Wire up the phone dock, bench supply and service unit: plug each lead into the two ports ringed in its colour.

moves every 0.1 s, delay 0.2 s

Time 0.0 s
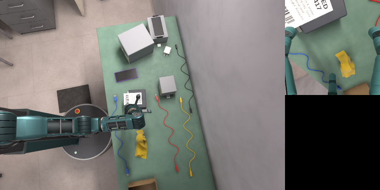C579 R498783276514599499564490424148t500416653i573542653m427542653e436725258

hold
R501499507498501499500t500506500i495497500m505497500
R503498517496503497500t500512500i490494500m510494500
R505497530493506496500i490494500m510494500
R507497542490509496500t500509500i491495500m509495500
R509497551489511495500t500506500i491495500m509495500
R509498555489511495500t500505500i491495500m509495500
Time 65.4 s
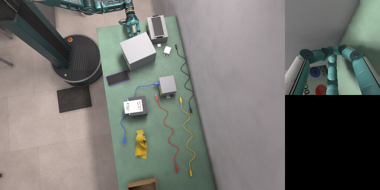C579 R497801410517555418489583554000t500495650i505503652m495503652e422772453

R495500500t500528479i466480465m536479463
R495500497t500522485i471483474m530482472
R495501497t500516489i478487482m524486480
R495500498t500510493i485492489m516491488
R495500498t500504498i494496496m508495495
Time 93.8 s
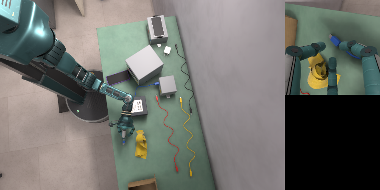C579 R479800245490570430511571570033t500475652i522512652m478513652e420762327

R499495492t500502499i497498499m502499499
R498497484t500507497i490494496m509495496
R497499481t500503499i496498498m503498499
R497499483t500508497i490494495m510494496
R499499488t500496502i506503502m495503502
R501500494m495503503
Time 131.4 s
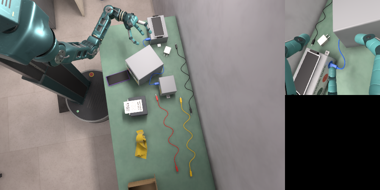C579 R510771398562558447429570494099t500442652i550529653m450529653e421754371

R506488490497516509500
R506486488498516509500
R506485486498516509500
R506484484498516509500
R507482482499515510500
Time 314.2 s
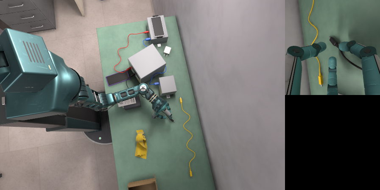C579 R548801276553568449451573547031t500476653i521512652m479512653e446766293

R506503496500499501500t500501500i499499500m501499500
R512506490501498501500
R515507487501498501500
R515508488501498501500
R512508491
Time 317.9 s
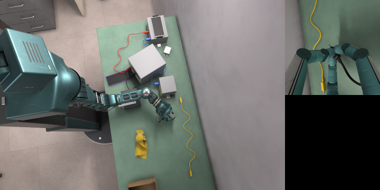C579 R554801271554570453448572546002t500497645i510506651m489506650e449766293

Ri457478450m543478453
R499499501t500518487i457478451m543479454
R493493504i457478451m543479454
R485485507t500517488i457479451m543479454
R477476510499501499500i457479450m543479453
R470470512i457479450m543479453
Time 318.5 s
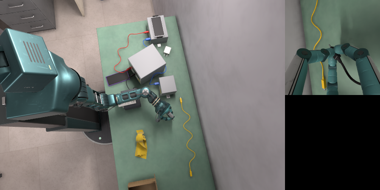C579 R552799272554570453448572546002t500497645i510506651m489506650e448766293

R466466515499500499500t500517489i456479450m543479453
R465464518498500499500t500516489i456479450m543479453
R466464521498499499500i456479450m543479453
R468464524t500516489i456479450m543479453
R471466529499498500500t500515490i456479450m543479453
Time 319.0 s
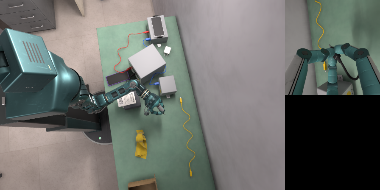C579 R535782281555567451449574544002t500497646i510506651m489506650e436766289

R473467533499497500500i456479450m543480453
R474469536499497500500i456479450m543480453
R476471539500497500500t500514491i456479450m543480453
R476472540500496500500i456479450m543480453
R475472540500495499500i456479450m543480454
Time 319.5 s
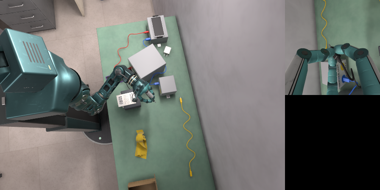C579 R520764298558566453448575541002t500497646i510506651m489506650e436766288

R473472539500495499500t500513492i456480451m543480455
R471472537500495500500i457480451m542481455
R468472534500495500500t500512493i457480452m542481456
R465471530500496499500i457481453m542481457
R465472523500497499500t500511493i457481453m542481457
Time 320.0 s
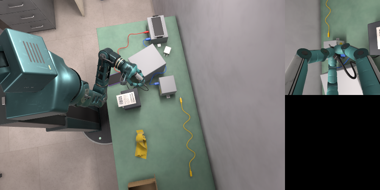C579 R506749318563566459445575536002t500496646i510506651m489506650e442766299

R466475517500497499500t500511494i458482455m541482459
R472481511t500510495i458482456m541482460
R480487506499499500500t500509495i458482455m541482459
R490493503i458482457m541483460
Rt500508496i459483458m540484462
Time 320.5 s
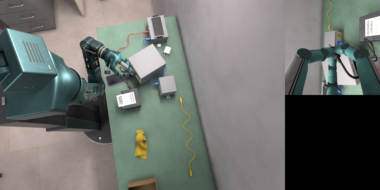C579 R489737329566564462444576533002t500496647i510506651m489506650e440764312

Rt500507497i459484460m540484463
Rt500506497i460484460m539484464
Rt500505497i460484461m539485464
Rt500504498i460485462m538486466
Rt500503499i461485463m538486467
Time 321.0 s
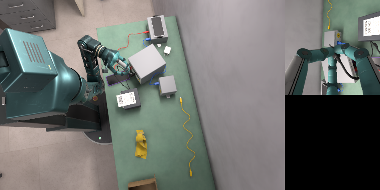C579 R488736329566564462444577532003t500495647i510506651m489506650e439763314

Rt500504498i460485462m539485465 B501500505
Ri460485461m539485465 B502500516
Rt500504498i460485461m539486465 B504500530
Ri460485461m539485465 B506500544
R499500501t500505498i459484459m540484462 B508500555
Ri459484458m540484461 B510501563
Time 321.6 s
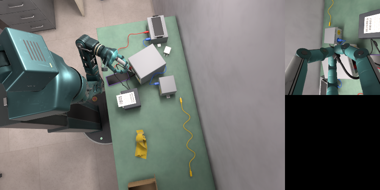C579 R486736333569564466442577529003t500495647i510506651m489506650e439763315

Ri459484459m540485463 B511501570
Rt500504498i459484459m540485463 B511501574
Ri459485459m540485463 B511501576
Rt500503499i459485460m540485464 B511501575
Ri459485459m540485463 B510501571
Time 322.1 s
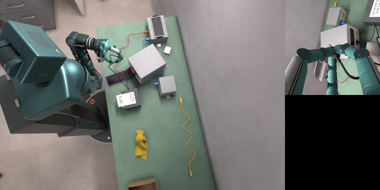C579 R478736350575564484437577513003t500495647i510506651m489506650e436763321

Rt500504499i458484458m540485462 B509501565
Ri458484458m540485462 B508501557
Ri459485459m540485463 B507500548
Rt500503499i459485459m540486463 B506500535
Rt500502500i459486461m539486465 B504500523
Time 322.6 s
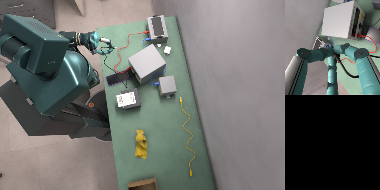C579 R465736364577564503436577497003t500495647i510506651m489506650e432763326

Rt500501500i460486462m539487466
R501500499i460486462m539487466
Ri460487462m538487466
Rt500500501i460487463m538488467
Ri460487463m538488467
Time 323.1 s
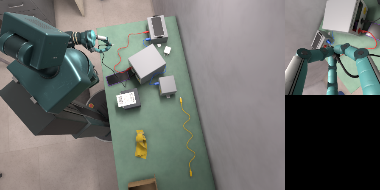C579 R463736367576564507436577494003t500494648i510506651m489507650e431763327

Ri460487463m538488467
Rt500501500i460487463m538488467
Ri461487464m538488468
R500499500i461487465m538489468
Rt500501500i462487466m537489469
R500501500i462488466m537489469
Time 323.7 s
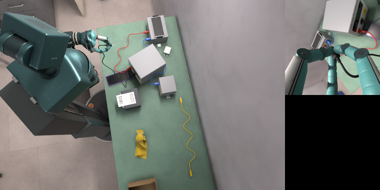C579 R463736367576564507436577494004t500494648i510506651m489507650e431763327

R500504500i462488466m537489469e500504499
R500510500i462488466m537489469e500510500
R500516500i462488467m537489470e500517501
R500521500i462488467m537489470e500521499
R500526500i462488467m537489470e502523496
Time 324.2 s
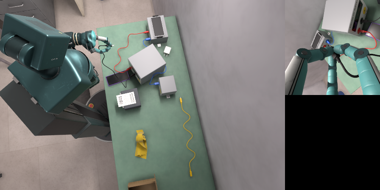C579 R463738367576564507436577494004t500494648i510506651m489507650e431765327

R500526500i462488467m537489470e502522497
R500523500i462488467m537490470e501522499
R500520500i462488467m537490470e500521501
R500520500i462488467m537490470e499521501
R500521500i462488467m537490470e500521500
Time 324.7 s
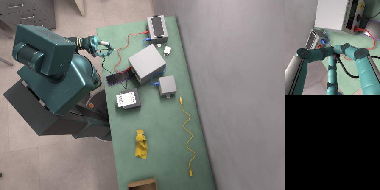C579 R463751367576564507436577494004t500494648i510506651m489507650e432777325

R500521500i462488467m537490470e500521500
R500521500i462488467m537490470e500521500
R500520499i462488467m537490470e500521501
R500520500i462488467m537490470e500521500
R500520500i462488467m537490470e500520501
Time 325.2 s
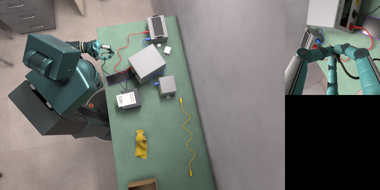C579 R463762367576564507436577494004t500494648i510506651m489507650e432788325

R500516500i462488467m537490470e498520503
R500510500i462488467m537490470e497515505
R500503500i462488467m537490470
Ri462488467m537490470
Ri462488467m537490470
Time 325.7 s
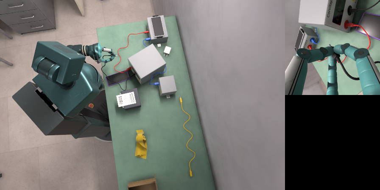C579 R463771367576564507436577494004t500494648i510506651m489507650e431798327

Ri462488467m537490470
Ri462488467m537490470
R499500504i462488467m537490470
R495499512501500501500i462488467m537490470
R491497522i462488467m537490470
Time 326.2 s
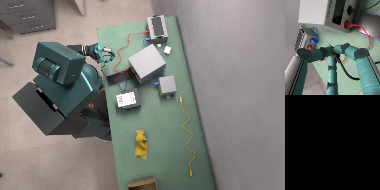C579 R463771367576564507436577494004t500494648i510506651m489507650e431798327

R488496533499502499500i462488467m537490470
R486497542497504498500i462488467m537490470
R487499548495505497500i462488467m537490470
R492501550494506496500i462488467m537490470
R501505550494507495500i462488467m537490470
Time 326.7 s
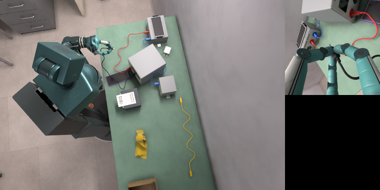C579 R458770380577564504437577495004t500494648i510506651m489507650e426794338

R510510549495507496500i462488467m537490470
R519516544497507497500i462488467m537490470
R526520539499506498500i462488467m537490470
R532523533501504499500t499500500i462488467m537490470
R535525527502503500500i462488467m537490470
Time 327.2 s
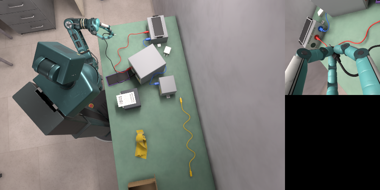C579 R461773406581557486442581495004t500494648i510506651m489507650e425783357

R538527523504501499500i462488467m537490470
R539527521505499499500t500501500i461487465m538489468
R539526520505497498500t500502500i461486464m539488467
R538525520505495497500t500502499i460486463m539488466
R538524522505491496500i460486463m539488466
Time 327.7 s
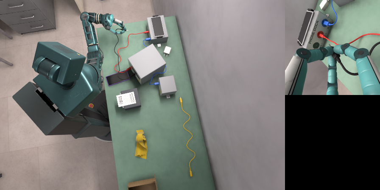C579 R480787420582555484444583501004t500493648i510506651m489507650e435779365

R536523524505488495500i461487464m539489467
R531521523504487495500t500501500i460487464m539489467
R524517520503488496500t500503499i459486461m540488465
R518512515503490498500t500504499i459485460m540487464
R512509509503493499500i459486460m540487464
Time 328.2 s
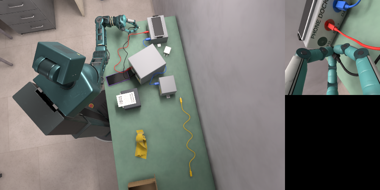C579 R500799432587549502451587499004t500493648i510506651m489506650e443779365

Rt500503499i459486461m540488465
Rt500501499i460487462m539489466
Rt500501500i461487465m539489468
Ri461487465m538490469
Ri461487464m538489468
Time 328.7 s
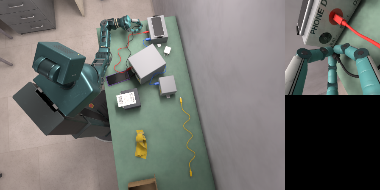C579 R506803436587547512453588497004t500493649i510506651m489506650e446780364

Ri461487464m539489467
R503499500500499500500i461487465m538489468
R507498499499498500500i462488466m538490469
R509498498499498499500t500501500i462488467m537490470
R509498499i462488467m537490470
